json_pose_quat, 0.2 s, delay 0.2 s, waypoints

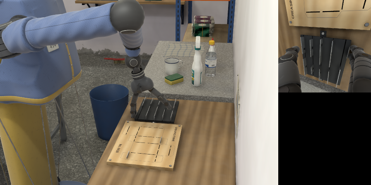R 564 99 48, 28 5 -96, -94 -15 -29, 152, tips 0 -92 177, 15 92 178, -15 91 178. Base. Camera 1135 -1424 936, -34 83 -44, 93 36 -4
{"arm": {"position": [0.564, 0.099, 0.048], "rotation": [0.113, -0.754, 0.640, -0.093], "gripper": 0.152, "thumb": [0.000, -0.092, 0.177], "index": [0.015, 0.092, 0.178], "middle": [-0.015, 0.091, 0.178]}, "base": [0.000, 0.000, 0.000]}

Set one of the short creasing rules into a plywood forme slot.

{"arm": {"position": [0.564, 0.104, 0.049], "rotation": [0.128, -0.752, 0.638, -0.105], "thumb": [0.000, -0.091, 0.177], "index": [0.015, 0.088, 0.179], "middle": [-0.015, 0.089, 0.179]}, "base": [0.000, 0.000, -0.001]}
